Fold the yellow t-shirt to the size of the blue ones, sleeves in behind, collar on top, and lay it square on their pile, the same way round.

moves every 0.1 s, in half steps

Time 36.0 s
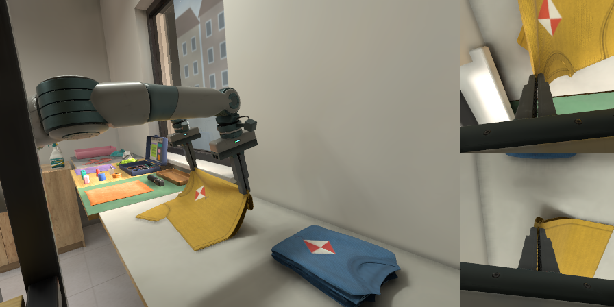C510 R507560421517598511416521449003e428494360 L456560504517598512416521449004e372475538

R502480504502500495500 L502480504502500495500
R504468505 L505470507504500494500
R505462507504500494500 L506464508504500494500
R507456508505500491500e498480505 L508458510504500494500
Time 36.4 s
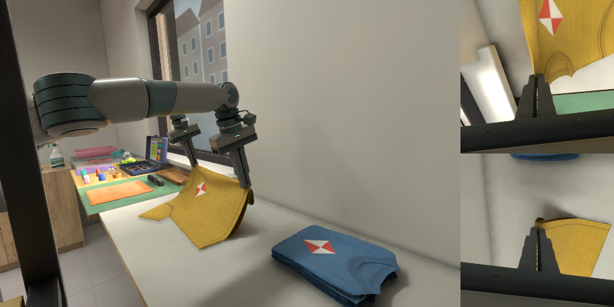C510 R508556422519597513417523450003e428493360 L457556504520597514417524450004e371472538

R508454510505500491500e498482505 L508454510505500491500
R511448511505500491500e496484506 L510448509507500491500
R511444511507500491500e499484507 L511444511506500489500
R513440512506500489500 L513440512506500489500
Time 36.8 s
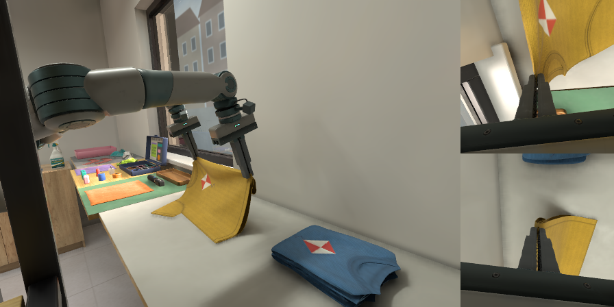C510 R510547423525596516418529450003e427489359 L460547506525595517418530451004e370468537

R514436514508500488500 L514436514508500488500
R517432515507500486500 L514434514508500488500
R517430515507500486500 L516432513508500488500
R516430513507500486500 L517430515508500488500
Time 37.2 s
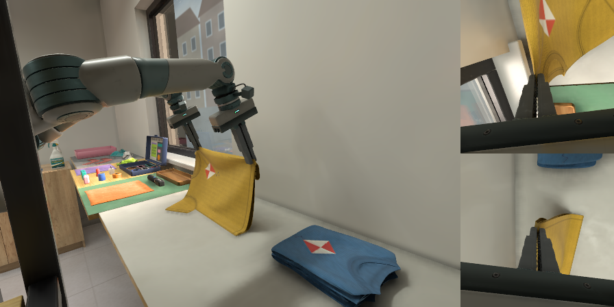C510 R513537425531593520421537452003e426486359 L463537508531593521421538452004e367463535

R517428515510500487500 L518428517510500487500
R517428515510500487500 L518428517509500485500
R519426516510500487500 L517428515509500485500
R519426516507500486500 L518428517509500485500
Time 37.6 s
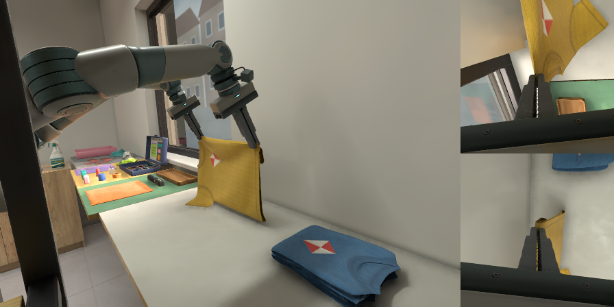C510 R517525428538589525424545454003e425483360 L466525510538589525424546454004e365459534

R519428516507500486500 L519428516508500488500
R517430515507500486500 L518432517508500488500
R517434515508502488500 L517434515508500488500
R516436513508502488500 L516436513508500488500e497484477
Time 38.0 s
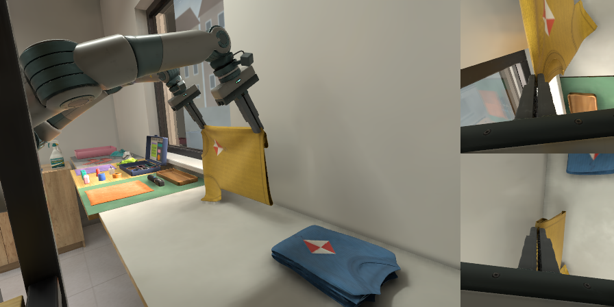C510 R521514430544585529427552456003e424480362 L470514513544585529427553457004e363455532

R515438515506500489500 L516438513508500488500e499486477
R514442514506500489500 L514442514506498489500e500488478
R513446512505500491500 L512446514507500491500
R513452510505500491500 L512454513505500491500
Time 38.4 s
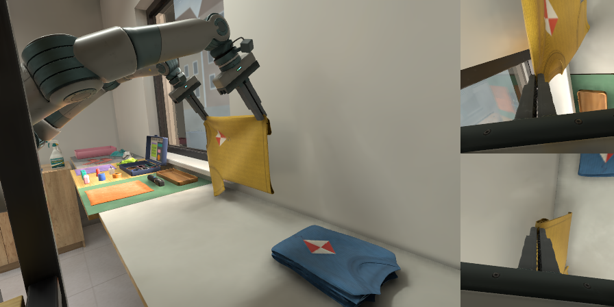C510 R524505432548582531430557458003e424477364 L473505515548581532430558458004e362452529

R511456511505500491500 L511458511505500491500
R508462510505500491500 L507462508
R506466508 L505468507504500494500
R502476506 L502478506
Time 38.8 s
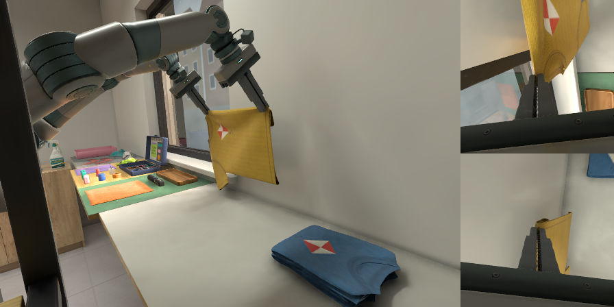C510 R525500433551579533432561459003e424475366 L475499516551579534432561460004e362451527

R499486503501500497500
hold
R496498502
hold
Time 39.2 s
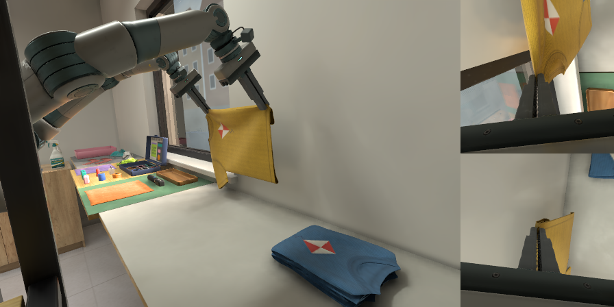C510 R526499433552579534432562460003e424475366 L475499516552578534432562460004e361451527

hold
hold
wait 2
L495498504
hold
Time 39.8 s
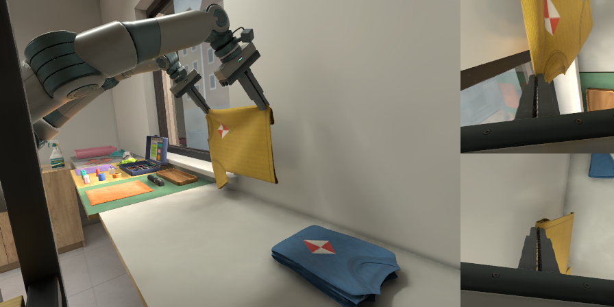C510 R526499433552579534432562460003e424475366 L475499516552578534432562460004e361451527

hold
hold
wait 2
R503498512 L503498512
R509498522 L509500522
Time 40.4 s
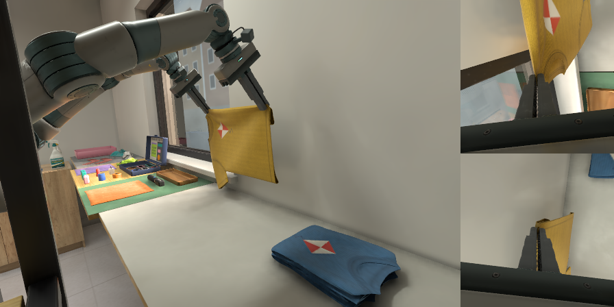C510 R526499434552579534432562460003e424475367 L475499516552578534432562460004e361451527

R512502530 L512502530
R510504530 L510506530
R502506527 L502508527
R495508519 L495510519
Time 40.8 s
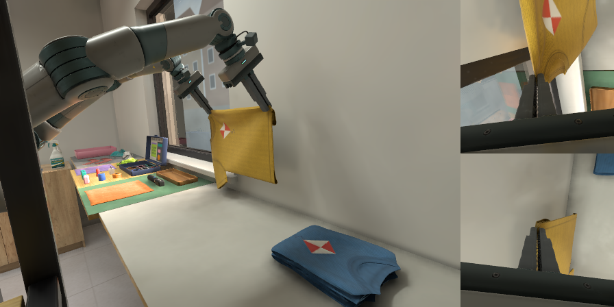C510 R528500438551579534432561460003e425475372 L478500521552579534432562460004e363453529

R485514515 L485516515
R478522509e501506487 L478520509
R473526502 L474524504
R471524497 L471526497
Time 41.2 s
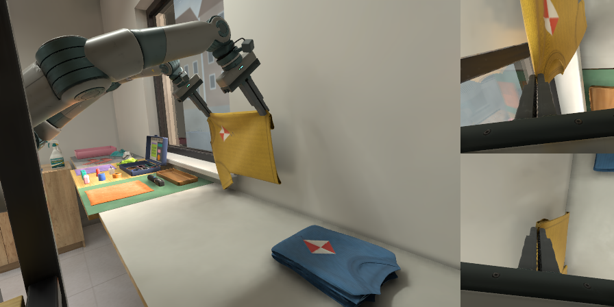C510 R526503440552579533432562460003e425476369 L475503523552578534433562460004e361452532

R469522489 L468524491
R468520485499500503500 L466522486499500503500
R466518480 L465520482
R464518480 L464518480
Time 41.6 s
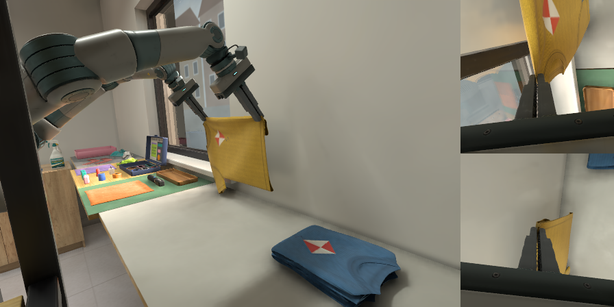C510 R521507438551579533432561460003e424477362 L471507521551579534432562460004e358451535

R463518478499500503500 L464520480498500501500
R464520480 L466520480497500503500
R464520480499500503500 L466520480
R466522480 L466520481e495494498
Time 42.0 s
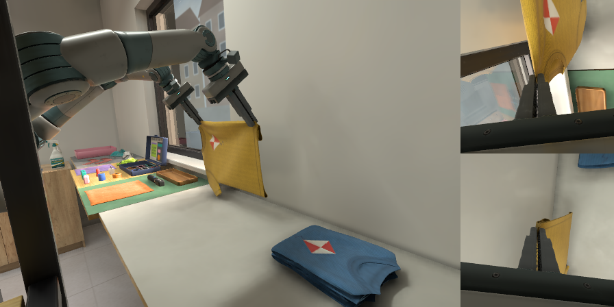C510 R516511434551580533431560459003e422478355 L465511517550580533431560459004e357449536

R466522480499500503500 L466522480
R466520480 L466522480
R466520481499500503500 L466522481498498501500
R469520482 L467522483
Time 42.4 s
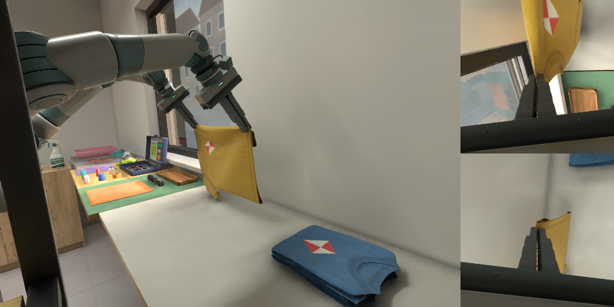C510 R511515431550580532431559459003e420480349 L460515514550580533431560459004e355447536

R470522484 L470522484499500503500
R470522484498500501500 L470522484
R470522484 L472520484
R472520484 L472520484498500501500
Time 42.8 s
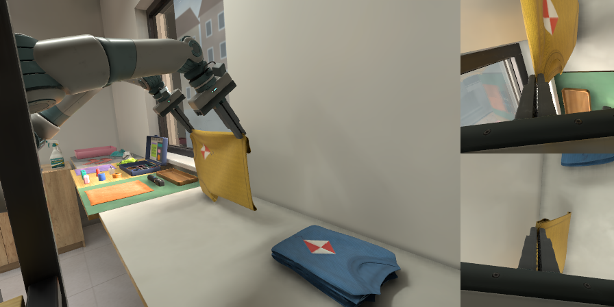C510 R506519428549581532430559459003e418482344 L456519511549581533431559459004e354446537

R472520485e492504480 L472520485
R475520486499498503500e492504481 L473520487
R475518486 L473520487
R478516488 L476520488
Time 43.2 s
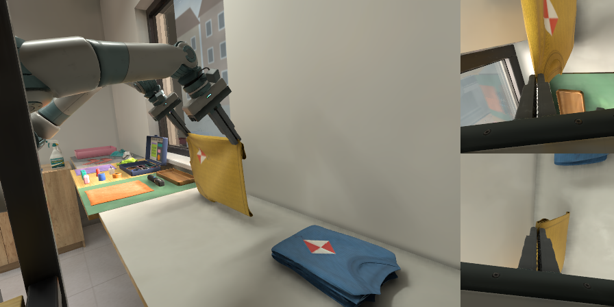C510 R503523426549581532430558458003e416483340 L452522509549581532430559458004e353446537

R478518488 L478520488
R480516489 L480518489499500503500
R484510493 L484512493
R490504497
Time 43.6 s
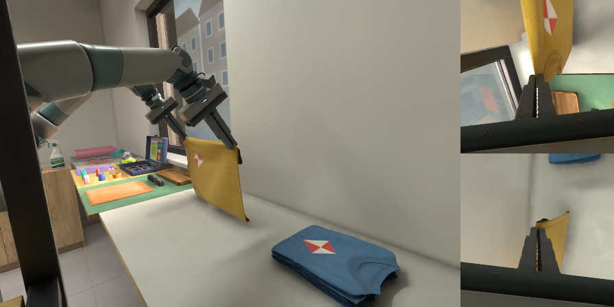C510 R500526424548582532430558458003e415485336 L449526506548582532430558458004e353445537

L494500500500500500500
hold
hold
hold
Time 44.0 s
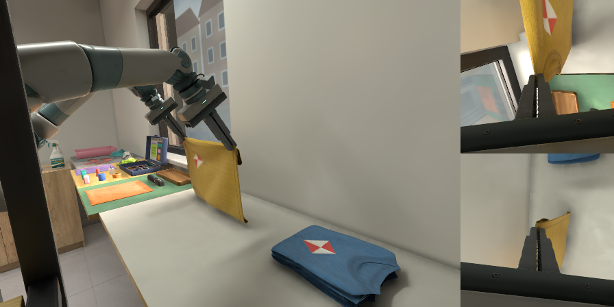C510 R499526424548582532430557458003e415485336 L448526506548582532430557458004e353445537

hold
L498498501
hold
L498498501
